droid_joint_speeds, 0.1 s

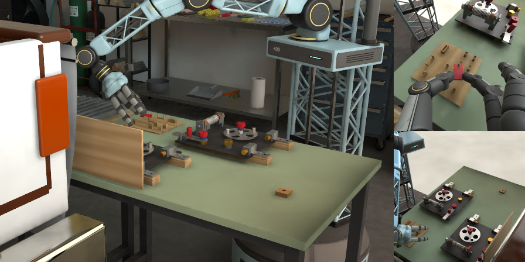R joints 14 75 -21 55 34 99 -85, 729 -204 64, -49 53 -69, 69 72 6, 16, tips 0 -23 176, 30 95 176, 0 16 178, -30 97 175. Torso joints 572. Base. Camera 1833 1551 674, -59 -75 -32, -79 61 2

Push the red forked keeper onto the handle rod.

[-0.40, -0.58, -0.13, 0.80, -0.22, -0.73, -0.42, 0.99, 0.000, 0.010, -0.010, 0.000, 0.000, 0.000, 0.000, -0.018, -0.009, 0.000, -0.017, 0.005, -0.015, 0.000, 0.000, 0.00]
